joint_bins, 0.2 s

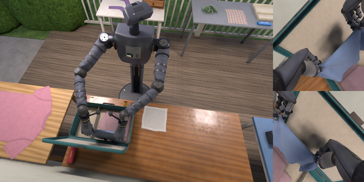R joints 68 32 -69 60 62 -50 11, 732 -231 301, 3 1 -100, 96 27 3, 0, tips 16 35 125, 21 51 126, 2 47 125, -12 47 122, -28 49 110. L joints 77 3 -88 47 54 -50 42, 728 -23 301, 3 -1 -100, -97 23 -3, 0, tips 16 -36 125, 22 -51 126, 6 -51 127, -13 -48 122, -28 -49 109. Torso joints 874. Base. Camera 894 141 1392, -46 -7 -88, -15 99 0

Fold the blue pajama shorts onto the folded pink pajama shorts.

122 131 128 134 124 132 133 0 128 128 128 128 128 128 128 128 128 128 128 128 128 128 128 124 131 126 135 121 129 136 0 128 128 128 128 128 128 128 128 128 128 128 128 128 128 128 128 128 128 128
